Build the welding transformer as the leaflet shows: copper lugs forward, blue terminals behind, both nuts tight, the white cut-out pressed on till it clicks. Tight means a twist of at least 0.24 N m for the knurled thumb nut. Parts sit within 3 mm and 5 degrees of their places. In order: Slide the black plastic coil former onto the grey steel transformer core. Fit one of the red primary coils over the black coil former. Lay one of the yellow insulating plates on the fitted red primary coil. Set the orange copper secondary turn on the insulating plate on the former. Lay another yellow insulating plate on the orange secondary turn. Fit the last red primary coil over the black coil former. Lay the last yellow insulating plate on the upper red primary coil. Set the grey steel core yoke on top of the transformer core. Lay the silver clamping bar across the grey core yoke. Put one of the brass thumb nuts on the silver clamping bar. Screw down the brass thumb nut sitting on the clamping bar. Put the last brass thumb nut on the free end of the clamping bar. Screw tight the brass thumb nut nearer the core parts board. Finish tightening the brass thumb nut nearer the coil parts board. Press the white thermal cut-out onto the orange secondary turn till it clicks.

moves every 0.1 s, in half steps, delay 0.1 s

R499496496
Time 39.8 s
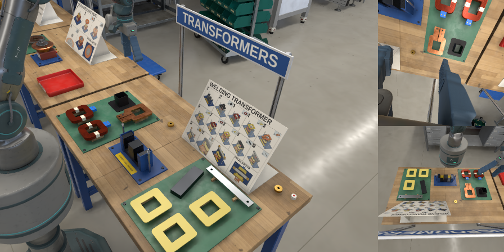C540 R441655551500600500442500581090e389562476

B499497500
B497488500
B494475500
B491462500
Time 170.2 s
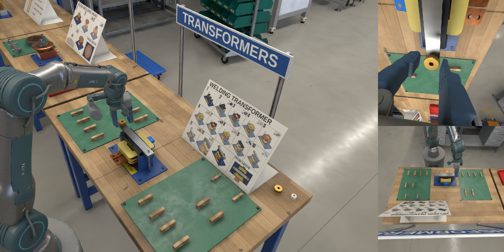C540 R434704491491598516414501449045e400606402

R519496480484398478500
R520498486491396485500
R521498492497396492492
R520498497500396498500
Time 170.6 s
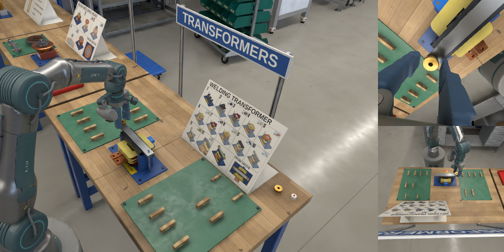C540 R437704488499600500469500405045e401608406

R519498503500394500500
R517498505500394500500
R514498508500398500500
R510496508502410500500
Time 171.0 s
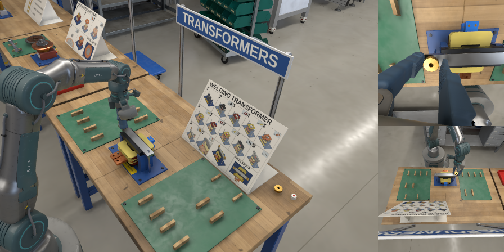C540 R441704488500600499542500409037e402609408

R505496507502432500500
R502496502502466500500
R500498498500490500500
hold
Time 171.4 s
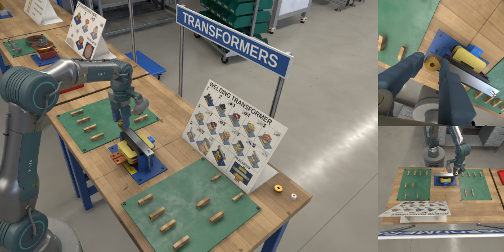C540 R443704490500600500580500439037e403610409

R500498498
hold
hold
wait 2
R496496499500516500487
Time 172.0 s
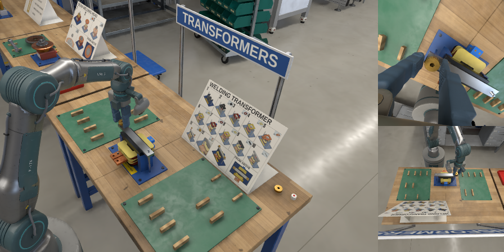C540 R443704490500600500580500439037e403610409

R491496497500536500500
R489498494502572498500
R486498490502604498500
R484498491500622500500
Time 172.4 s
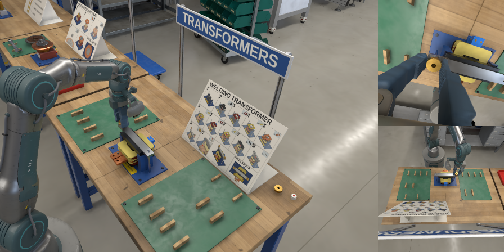C540 R441704490501600500553500416031e402610409

R483498495500626502500
R484498499500626500491
R484498501500626500500
R485498505500624500500
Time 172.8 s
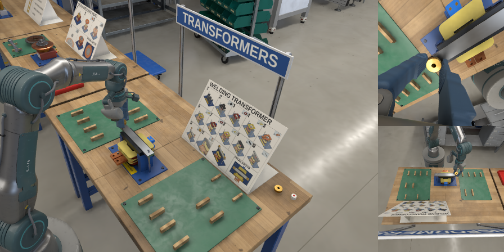C540 R438704489501600499468500405030e401609408

R487498508502624502500
R490498512502626500500
R492498514502626500500
R497498515502626500500
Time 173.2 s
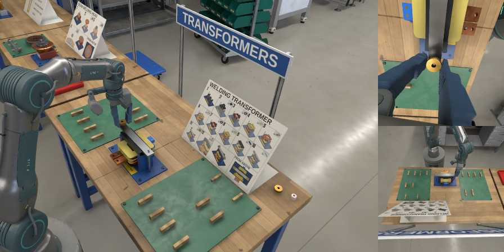C540 R436704492500600499407500464030e400609409

R500498514502626500500
R504498513502626500500
R508498513502624498500
R512498510502624498500
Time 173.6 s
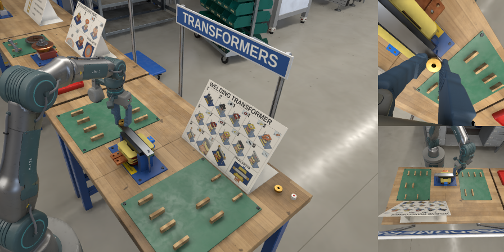C540 R436704495499600499413500550030e401611412

R514498508502626498500
R515498503502626498500
R516498501500626498500
R518498497500624498500
